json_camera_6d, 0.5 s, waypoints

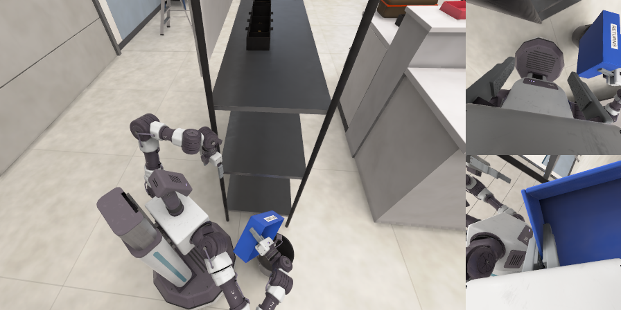R 90 371 1100, -61 -64 47, 53 11 84, 3. L -98 71 1077, 4 64 77, 71 52 -47, 104. Camera 1718, -4 -64 -77
{"right": {"position": [0.090, 0.371, 1.100], "rotation": [0.591, -0.758, -0.276, 0.531, 0.108, 0.841], "gripper": 0.003}, "left": {"position": [-0.098, 0.071, 1.077], "rotation": [0.699, -0.566, 0.437, 0.714, 0.520, -0.470], "gripper": 0.104}}

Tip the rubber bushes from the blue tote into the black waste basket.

{"right": {"position": [0.162, 0.420, 1.054], "rotation": [0.789, -0.505, -0.350, 0.400, -0.011, 0.916], "gripper": 0.000}, "left": {"position": [-0.099, 0.071, 1.077], "rotation": [0.699, -0.567, 0.436, 0.714, 0.519, -0.470], "gripper": 0.104}}
